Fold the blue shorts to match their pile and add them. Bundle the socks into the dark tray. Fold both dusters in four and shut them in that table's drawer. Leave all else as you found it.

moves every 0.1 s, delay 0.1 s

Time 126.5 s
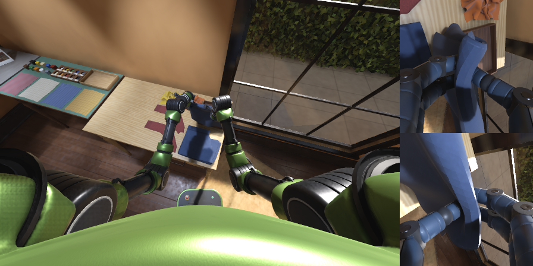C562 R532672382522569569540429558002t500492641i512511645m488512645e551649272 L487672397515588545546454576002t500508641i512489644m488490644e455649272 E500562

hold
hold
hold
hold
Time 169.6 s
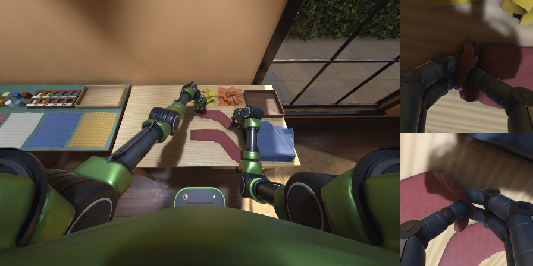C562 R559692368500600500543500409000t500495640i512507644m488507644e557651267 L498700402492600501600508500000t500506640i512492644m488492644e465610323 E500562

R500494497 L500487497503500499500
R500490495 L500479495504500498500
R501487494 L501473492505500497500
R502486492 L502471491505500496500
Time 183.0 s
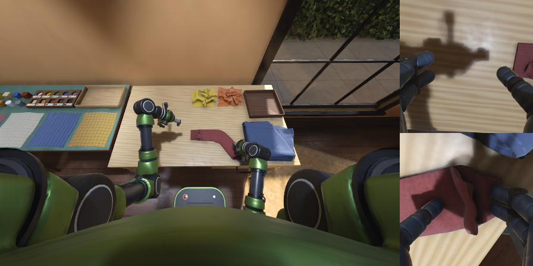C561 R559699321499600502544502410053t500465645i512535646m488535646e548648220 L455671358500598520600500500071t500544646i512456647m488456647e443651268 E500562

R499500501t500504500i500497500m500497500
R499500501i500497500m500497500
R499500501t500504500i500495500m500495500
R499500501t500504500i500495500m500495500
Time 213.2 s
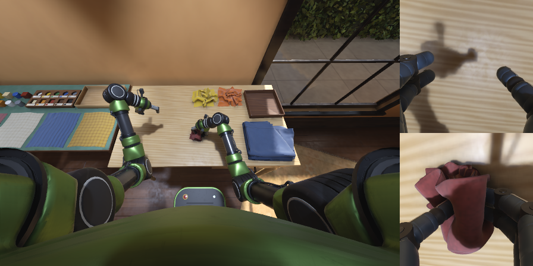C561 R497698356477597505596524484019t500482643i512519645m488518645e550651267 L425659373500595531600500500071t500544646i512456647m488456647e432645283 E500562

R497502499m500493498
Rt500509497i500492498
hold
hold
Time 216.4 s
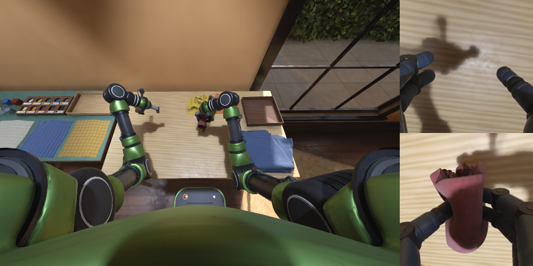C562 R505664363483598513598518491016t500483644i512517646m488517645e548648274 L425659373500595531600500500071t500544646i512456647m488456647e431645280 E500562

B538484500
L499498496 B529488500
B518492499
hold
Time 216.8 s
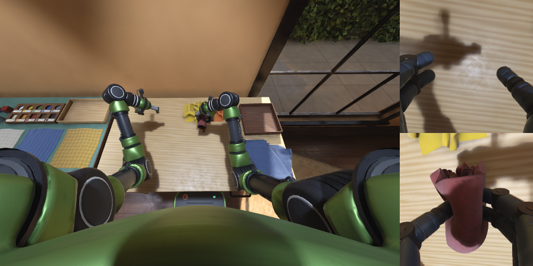C562 R505664362483598513598518491016t500483644i512517646m488517645e548648274 L425659372500595531600500500071t500544646i512456647m488456647e431645280 E500562

hold
hold
hold
hold
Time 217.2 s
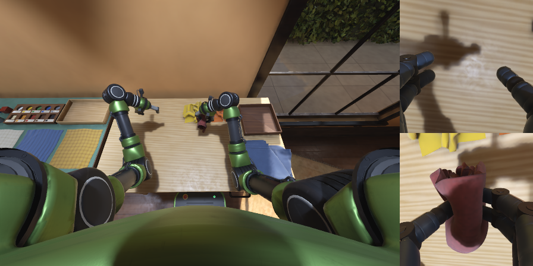C561 R505663363483598514598518491016t500483644i512517646m488517645e549648277 L425658373500595531600500500071t500544646i512456647m488456647e433645283 E500562

hold
hold
hold
hold
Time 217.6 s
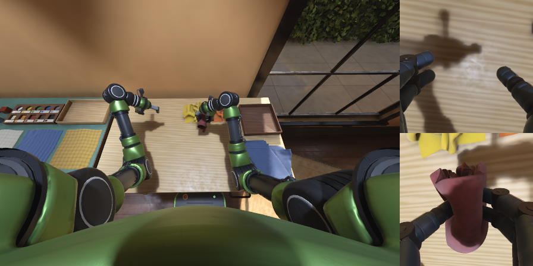C562 R505664363483598513598518491016t500483644i512517646m488517645e549648276 L425659373500595531600500500071t500544646i512456647m488456647e432645282 E500562

hold
hold
hold
R509498502501500500500
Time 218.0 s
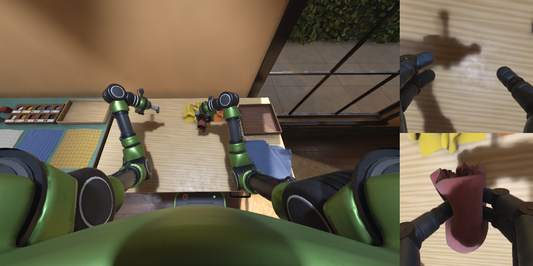C562 R505663363483598514598518491016t500483644i512517646m488517645e549648277 L425659373500595531600500500071t500544646i512456647m488456647e433645283 E500562

R518496505502500500500
R530494510503500499500
R540493514504499499500
R546493516505499499500
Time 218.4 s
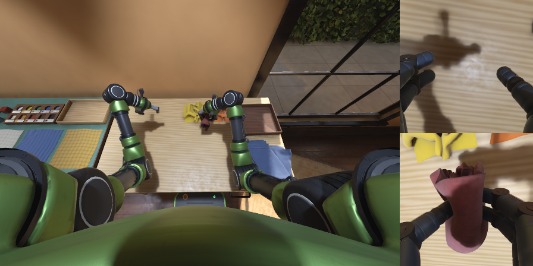C562 R512662365484597516598518492016t500483644i512517646m488517645e550648277 L425659373500595531600500500071t500544646i512456647m488456647e433645283 E500562

R548493516505499499500
R548494516505500498500
R548496515505500498500
R548497514505499498500
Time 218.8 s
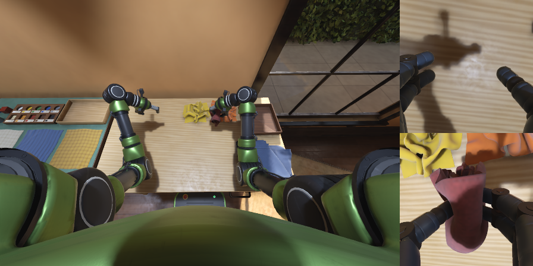C562 R528660371485596521598517494016t500483644i512517646m488517645e554647280 L425659373500595531600500500071t500544646i512456647m488456647e432645283 E500562

R548498513505499499500
R548498512505499499500
R548499512505500499500
R548500511504499498500
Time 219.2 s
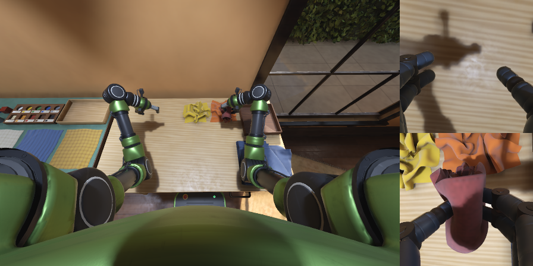C562 R544660376485595527599516496016t500483644i512517646m488517645e559646283 L425659373500595531600500500071t500544646i512456647m488456647e432645283 E500562

R548500510
R549501510
R549503509500499499500
R549505509499499499500
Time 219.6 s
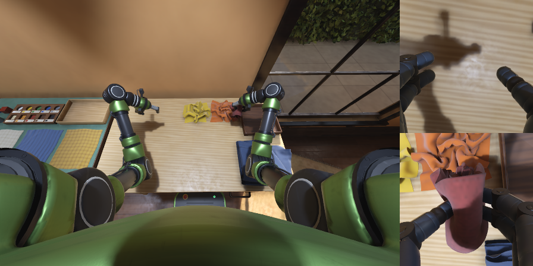C562 R561660381486595529599515497016t500483644i512517646m488517645e565644286 L425659373500595531600500500071t500544646i512456647m488456647e432645283 E500562

R548508508498499499500
R548510508498499499500
R548512508498499500500
R548514507498498500500m500493498
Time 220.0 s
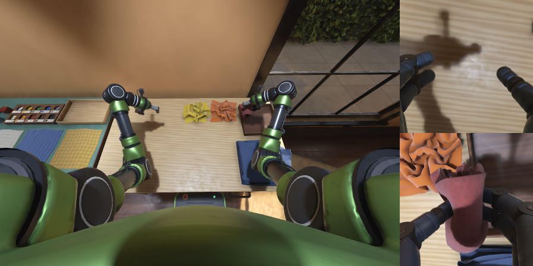C562 R577663384486595527599515498016t500483644i512517646m488517645e572640291 L425659373500595531600500500071t500544646i512456647m488456647e432645283 E500562

R547515506498498499500
R540513505498499499500
R531510503i500492498
R518506501
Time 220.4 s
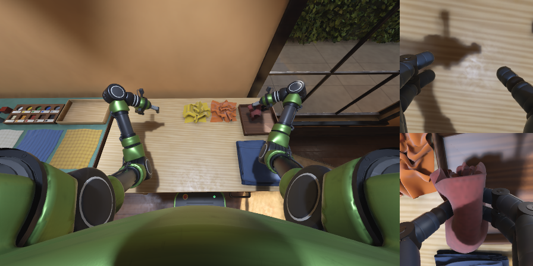C562 R593669386486596525599515500016t500483644i512517646m488516645e579635296 L425658373500595531600500500071t500544646i512456647m488456647e432645282 E500562

hold
R502499499
Ri500492497
hold
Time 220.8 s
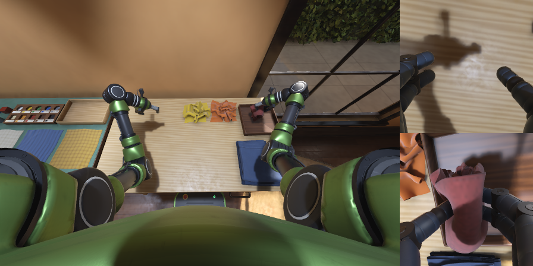C562 R596670387486596524599514500016t500483644i512517646m488516645e581634297 L425658373500595531600500500071t500544646i512456647m488456647e432645282 E500562

hold
hold
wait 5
R498503499
R496507499501499501500
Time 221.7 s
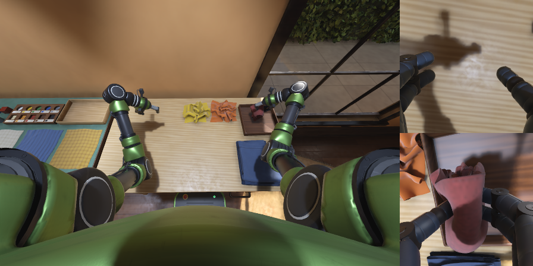C562 R596670387486596524599514500016t500483644i512516646m488516645e581634297 L425658373500595531600500500071t500544646i512456647m488456647e432645282 E500562

R495513500501500502500
R494516500501500503500
R495518500501500503500
R496518499502500503500m500493498
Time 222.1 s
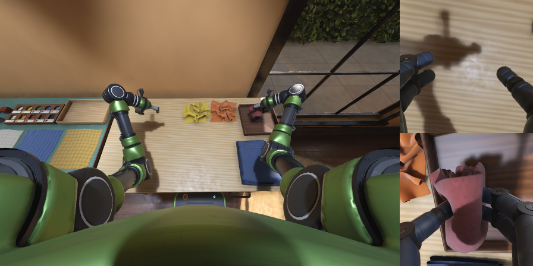C562 R594674387484596525599516500016t500483644i512516646m488516645e581634297 L425658373500595531600500500071t500544646i512456647m488456647e432645282 E500562

R498518499502500503500t500510497
R499518499502501503500
R501516499502500503500
R503516499501500503500m500492498
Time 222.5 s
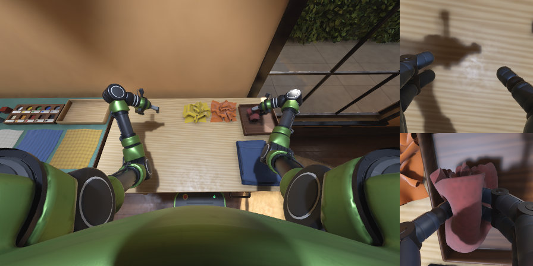C562 R594681387481594527598520500016t500483644i512516646m488516645e581635296 L425658373500595531600500500071t500544646i512456647m488456647e432645282 E500562

R507514499501500504500
R511514499500500504500
R514513499500500504500i500492497
R516513499500500504500
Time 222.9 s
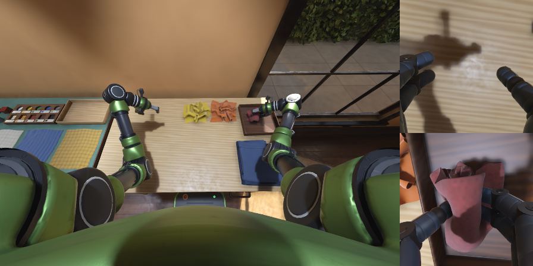C562 R596686387476593527597524500016t500483644i512516646m488516646e583634296 L425658373500595531600500500071t500544646i512456647m488456647e432645282 E500562

R517512499500500504500t500511496
R516511498500500504500
R516510498500500504500
R516510499500500505500
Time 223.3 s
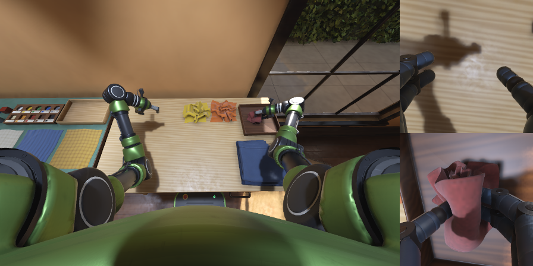C562 R602691387472592527596529500016t500483644i512516645m488516646e588630299 L425658373500595531600500500071t500544646i512456647m488456647e432645282 E500562

R514508499500500504500
R511506499500500503500
R506503499
hold
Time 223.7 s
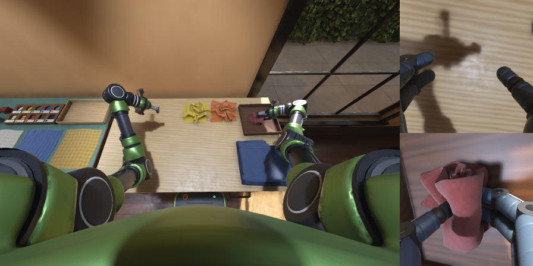C562 R606694387467591527594534500016t500483644i512516645m488516646e594623304 L425658373500595531600500500071t500544646i512456647m488456647e432645282 E500562

hold
hold
Ri500492498
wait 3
R498499498
hold
